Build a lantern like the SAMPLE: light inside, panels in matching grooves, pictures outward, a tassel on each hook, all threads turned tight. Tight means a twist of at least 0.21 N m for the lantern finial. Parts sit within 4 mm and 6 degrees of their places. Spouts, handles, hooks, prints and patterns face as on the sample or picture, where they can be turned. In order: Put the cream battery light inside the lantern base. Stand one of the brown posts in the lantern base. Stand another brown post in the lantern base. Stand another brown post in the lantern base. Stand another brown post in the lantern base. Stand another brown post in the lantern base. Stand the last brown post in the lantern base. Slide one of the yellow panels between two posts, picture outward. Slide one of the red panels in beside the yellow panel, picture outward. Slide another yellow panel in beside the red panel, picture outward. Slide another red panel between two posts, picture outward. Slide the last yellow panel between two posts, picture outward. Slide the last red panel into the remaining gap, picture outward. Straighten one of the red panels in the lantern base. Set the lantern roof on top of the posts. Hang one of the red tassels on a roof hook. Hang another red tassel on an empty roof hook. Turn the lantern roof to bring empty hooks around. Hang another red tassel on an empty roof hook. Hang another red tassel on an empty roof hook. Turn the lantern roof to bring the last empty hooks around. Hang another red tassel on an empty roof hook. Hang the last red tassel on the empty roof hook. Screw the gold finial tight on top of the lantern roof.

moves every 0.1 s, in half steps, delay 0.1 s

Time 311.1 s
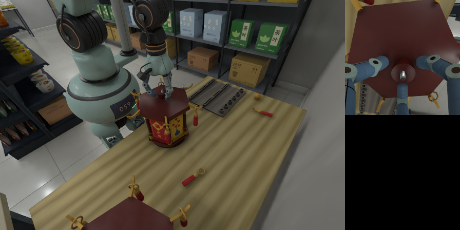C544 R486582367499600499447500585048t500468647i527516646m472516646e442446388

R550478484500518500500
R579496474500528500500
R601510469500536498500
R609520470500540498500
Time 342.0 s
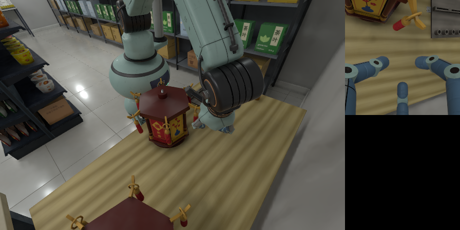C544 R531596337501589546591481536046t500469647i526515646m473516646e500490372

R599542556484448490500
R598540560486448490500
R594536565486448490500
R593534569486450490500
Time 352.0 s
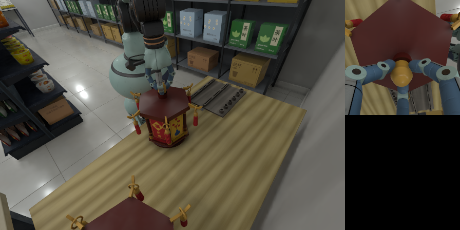C544 R485579367500600500493500600024t500479647i517510646m483511646e470447417

R500502498500508502500t500513494i493492496m507490495
R502504498500522502500t500515493i490490494m510488493
R502502498500558500500m510487493
R500502498498592500500t500514494
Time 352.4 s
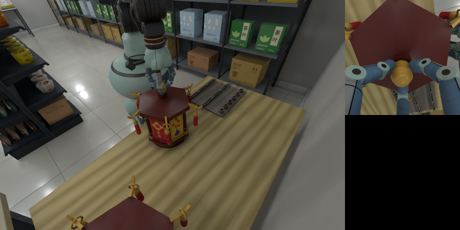C544 R485580367499600500506500600023t500480646i517510646m484511645e470447416

R500502498498608500500
R500502498500610500500
R499502496500610500500
R499502496500612500500
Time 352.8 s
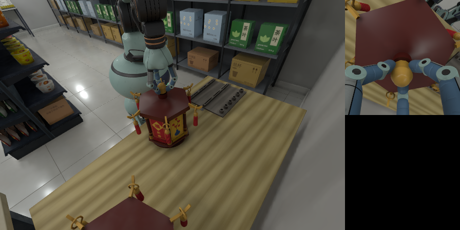C544 R485580367499600500575501566023t500480646i516510646m484511645e470447417

R500502498500612500500
R498502498500612500500
R498502498500612500500
R498502498500610500500
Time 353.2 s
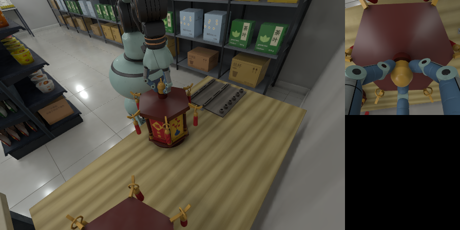C544 R485580367499600500599501488023t500480646i517510646m484511645e470447416

R498502498500610500500
R498502498500612500500
R498500500498610500500t500514493m508487494
R498500500498612500500
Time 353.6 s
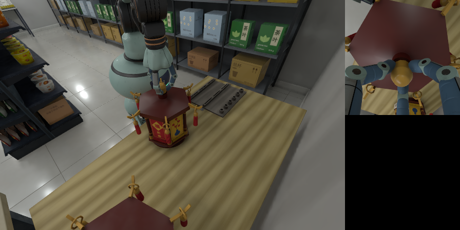C544 R485580367499600500558500418023t500480646i517509646m484510645e470447416

R498502500500610500500
R498502500500610500500
R498500500500610500500
R498500502500610500500
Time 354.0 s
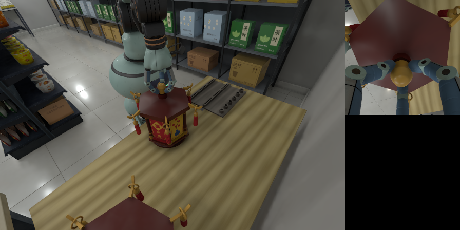C544 R485580367499600500479500402023t500480646i516509646m483510645e470447416

R498500502500610500500
R500500502500610500500
R500500502500610500500
R500500502498608500500
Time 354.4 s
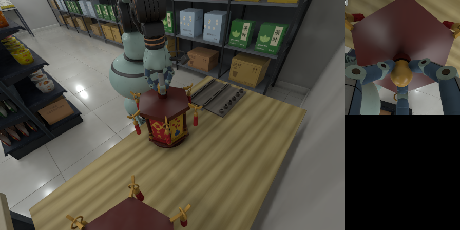C544 R485580367500600500413500450023t500480646i516509646m483510645e470447416

R500500502498610500500
R502500500500610500500
R502500500500610500500
R502500500500608500500i491490494m508487494
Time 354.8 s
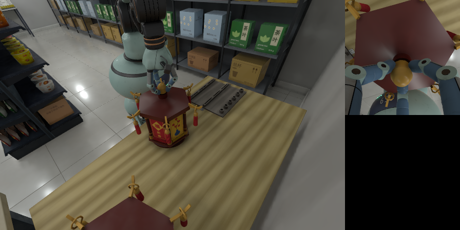C544 R484580367499600500405500531023t500480646i516509646m483510645e470447416

R502500500500610500500
R502500498500604500500
R502500498500564500500
R502500498500522500500
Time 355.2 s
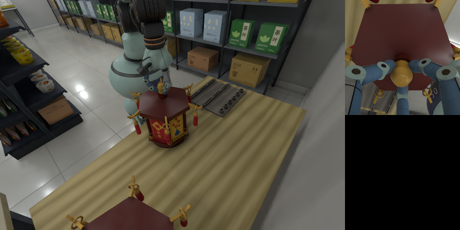C544 R485580367500600500452500588023t500480646i516509646m483510645e470447416

hold
hold
Rt500511495i494493496m507492496
R502500498500496500500t500504499i498497499m502497499
R502500498500494500500t500499500i501500500m499500500
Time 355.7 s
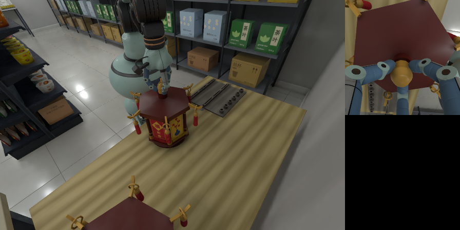C544 R485580367500600500456500590023t500480646i517510646m483510646e470447416

R502498498500488500500t500497500i503501500m497501500
R502500498500450500500t500495500i504502500m496502500
R500500500500412500500i503501500
R500500500500394500500i502500500m498501500
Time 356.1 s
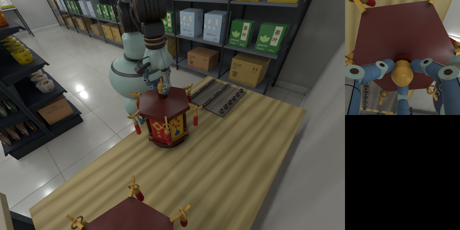C544 R485580367499600500434499575031t500476646i519512646m480512646e470447416

R500500500500392500500i502501500m498500500
R500500500500392498500t500499500i502501500m498500500
R500500500500392498500i502501500
R500500500500390500500t500499500i502501501m499501501
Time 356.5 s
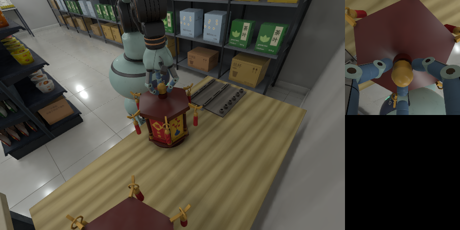C544 R485580367500600500400500503035t500474646i522513646m478513646e470447416

R500500500500392500500
R500500500500390500500
R500500500500392500500
R500500500500392500500
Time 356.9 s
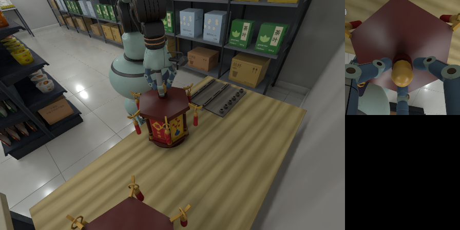C544 R485580367500600500430500429038t500473646i523514647m477513647e470447416

R500500500500392500500
R500500500500392500500
R500500500500390500500
R500500500500390500500
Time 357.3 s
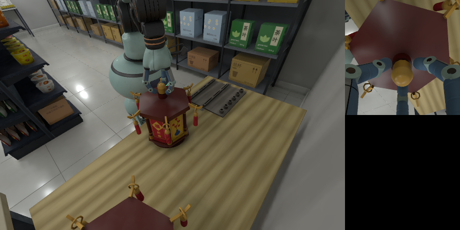C544 R485580367500600500505500400038t500473646i523514647m477513647e470447417

R500500500500394500500
R500500500500394500500
R500500500500390502500
R500500500500390502500
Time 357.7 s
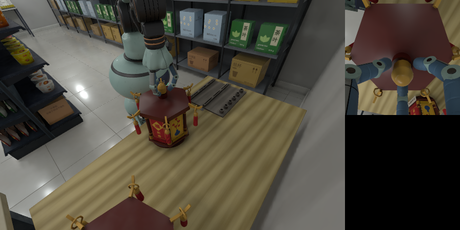C544 R485580367500600500576500435038t500473646i523514647m477513647e470447417

R500500500500392500500
R500500500500392500500
R500500500500392500500
R500500500500392500500
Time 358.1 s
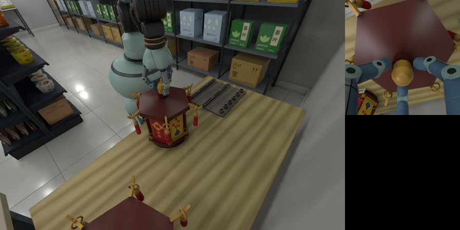C544 R485580367500600500599500511038t500473646i523514647m477513647e470447417

R500500500500390500500
R500500500500390500500
R500500500500392500500
R500500500500392500500
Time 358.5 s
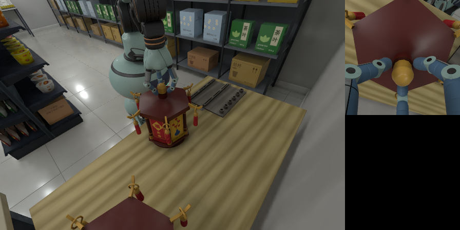C544 R485580367500600500560500580038t500473646i523514647m477513647e470447416

R500498500500394500500
R500484500500420500500
R500470500500452500500
R500478500500478500500
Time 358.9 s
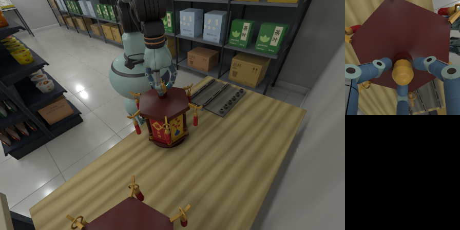C544 R485578367500600500500500600038t500473646i523514647m477513647e470447418

hold
R500500498
R500500500500500500500
Rt500505500i495497500m505497500
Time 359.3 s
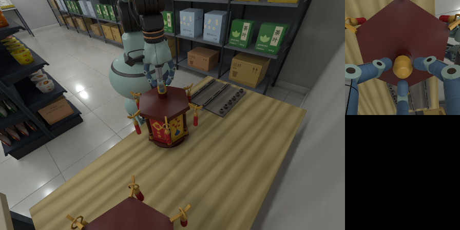C544 R485575367500600500491500600038t500473646i523514647m477513647e469446420

hold
R500500500500502500500i495497500m505497500
Rt500505500i495497500m505497500
R500500498500502500500t500505500i495497500m505497500
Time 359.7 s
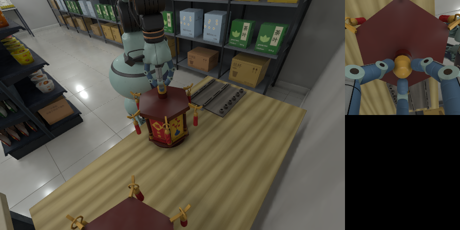C544 R485575367500600500491500600027t500478646i519511647m482511647e469446420

R500502500500504500500i495497499m505497499
R500504500500512500500t500502499i496497498m504497498
R500504500500546500500t500505497i492495495m508495495
R500504500500584500500m508495496
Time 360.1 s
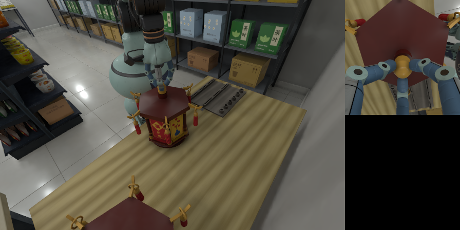C544 R485576367500600500500500600023t500481647i517509647m483510647e469446420

R500504500500600500500i492496496
R500502498500604500500i492497497m507495497
R500502498500604500500
R500502500500606500500
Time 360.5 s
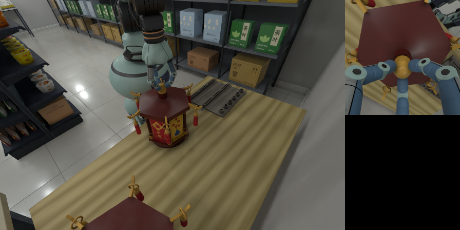C544 R485576367500600500567500574022t500481646i517509647m484510647e469446420

R500502500500606500500
R500502500500604500500
R500502500500602500500
R500502500500604500500
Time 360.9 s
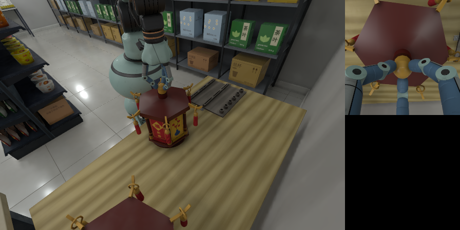C544 R485576367500600500600500505022t500481646i517509647m484510647e469446420

R500502500500604500500
R500502500502604500500
R500502500502606500500
R500502500500604500500
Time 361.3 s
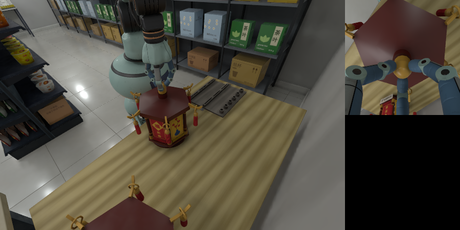C544 R485576367500600500574500433022t500481646i517509647m484510647e469446420

R500502500500604500500
R500502500500604500500
R500502500500604500500
R500502500500602500500
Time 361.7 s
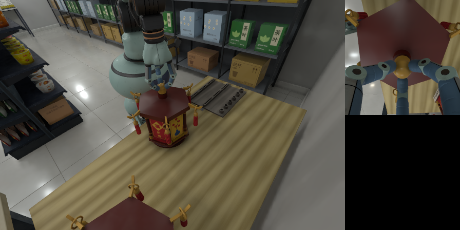C544 R485576367500600500514500401022t500481646i517509647m484510647e469446420

R500502500500602500500
R500502500500602500500i491498497
R500502500500606500500
R500502500500604500500
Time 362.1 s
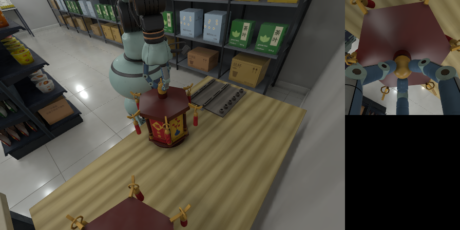C544 R485576367500600500433500425022t500481646i517509647m484509647e469446420

R500502500500602500500
R500502500500604500500
R500502500500604500500
R500502500500604500500
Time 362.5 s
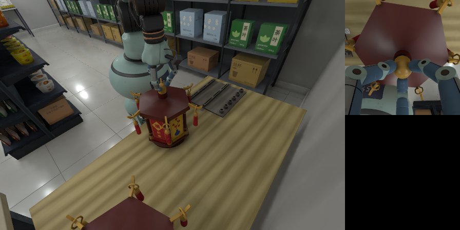C544 R485576367500600500400500494022t500481646i516510647m483509647e469446420

R500502500500604500500
R500502500500604500500
R500502500500604500500
R500502500500598500500
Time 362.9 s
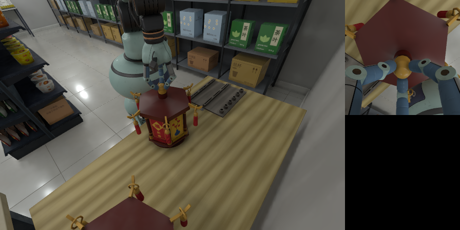C544 R485576367500600500425500566022t500481646i516510647m483509647e469446420

R500502500500560500500
R500500500500520500500
hold
hold
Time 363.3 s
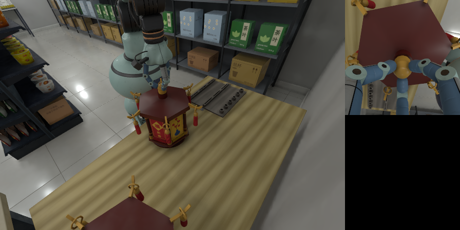C544 R485576367500600500454500589022t500481646i516510647m483509647e469446420

Rt500503499i494498498m506497497
Rt500501499i498499499m502499499
R500500500500496500500t500499500i501501500m499501500
R500500500500488500500t500497500i503502500m497502500
R500500500500454500500t500495500i504503500m496503500
R500500500500418500500t500494500i506503500m494504500
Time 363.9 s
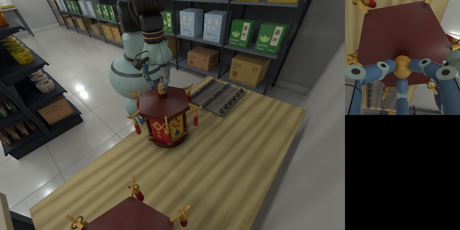C544 R485576367500600500446500584027t500479646i518511647m481510647e469446420

R500500500500402500500t500497501i504502500m496502500
R500500500500396500500m498501500
R500500500500396500500
R500500500500398500500
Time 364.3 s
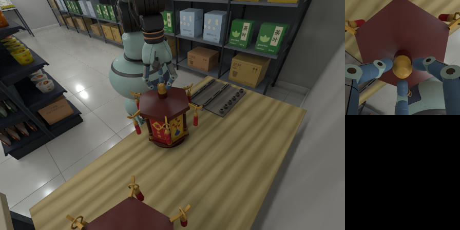C544 R485576367500600500403500525036t500475647i522513647m477513647e469446420

R500500500500398500500t500499500
R500500500500396500500
R500500500500396500500
R500500500500396500500
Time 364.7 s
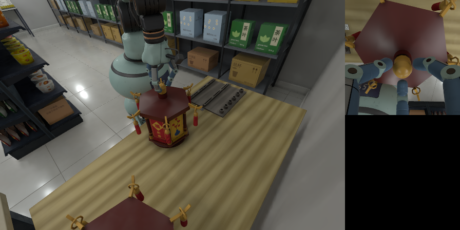C544 R485576367499600500414499450037t500474647i523513647m477513647e469446420

R500500500500398500500
R500500500500396500500
R500500500500398500500
R500500500502398500500
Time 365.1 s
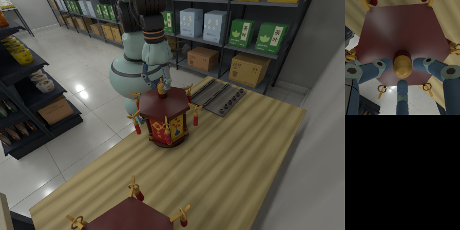C544 R485576367499600500474499403037t500474647i523513647m477513647e469446420

R500500500502398500500
R500500498500396500500
R500500500500396500500
R500500500500396500500
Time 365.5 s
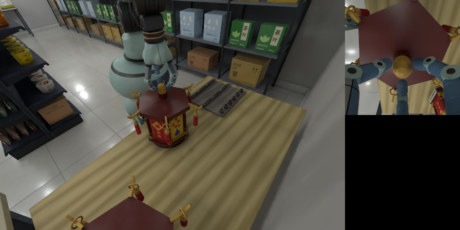C544 R485576367499600500550500413037t500474647i523513647m477513647e469446420

R500500500500398500500
R500500500500396500500
R500500500500396500500
R500500500500398500500
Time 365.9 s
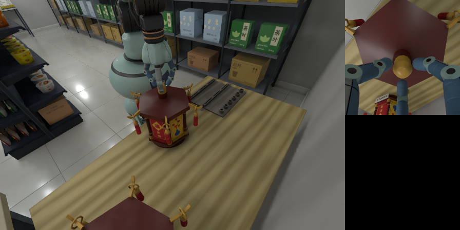C544 R485576367500600500596500473037t500474647i523513647m477513647e469446420

R500500500500398500500
R500500500500396500500
R500500500500398500500
R500500500500398500500
